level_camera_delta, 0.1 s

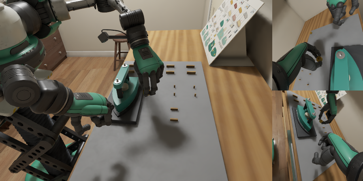R -134 349 320, 0 100 0, 79 0 61, 17, tips 17 24 106, 17 70 108, 6 44 74, -10 40 66, -22 39 60. L 2 350 468, 1 100 -1, -40 1 92, 17, tips 15 -31 124, 24 -63 125, 7 -64 125, -10 -40 59, -21 -41 53. Base. Camera 442, -5 60 80, 100 9 0

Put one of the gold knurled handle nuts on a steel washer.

R500500500t500500500i500501500m500500500r500500500l500500500 L479468531501502501485t502486495i499507497m500507497r500499498l500500499 B500500500
